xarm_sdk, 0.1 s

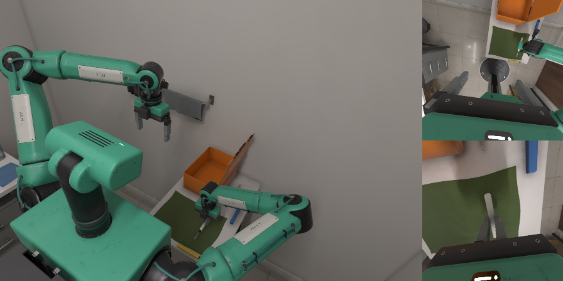R 499 -100 51, 0 0 -100, 1 -100 0, 12. L 408 114 531, 0 0 -100, 0 -100 0, 110. Base. Camera -138 -368 1063, 72 33 -61, 49 -87 10
right.set_servo_cartesian([499.0, -100.3, 51.3, -179.9, -0.1, 0.8])
right.set_gripper_position(94)
left.set_servo_cartesian([408.1, 114.2, 530.6, -180.0, 0.0, 0.1])
left.set_gripper_position(850)
base.move(0.0, 0.0, 0.0)

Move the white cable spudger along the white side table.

right.set_servo_cartesian([498.7, -64.1, 51.5, -179.6, -0.2, 0.8])
right.set_gripper_position(67)
left.set_servo_cartesian([408.0, 114.5, 530.3, -180.0, 0.0, 0.1])
base.move(0.0, -0.1, 0.0)
